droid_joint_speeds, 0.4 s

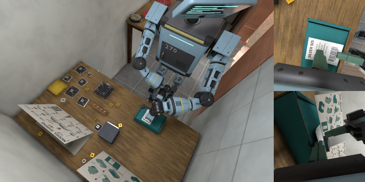R joints 70 -5 -123 81 -15 -93 32, 459 64 87, 98 4 -21, 21 1 98, 0. L joints 71 16 -68 70 64 -83 -40, 530 70 109, 0 -16 -99, -100 -3 0, 0. Torso joints 503. Base. Camera 915 156 1116, -44 -24 -86, -57 82 6

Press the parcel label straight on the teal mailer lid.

[0.00, 0.00, 0.00, 0.00, 0.00, 0.00, 0.00, 1.00, -0.06, -0.03, -0.02, -0.10, -0.04, 0.09, -0.06, 1.00, 0.000, 0.000, 0.000, 0.000]
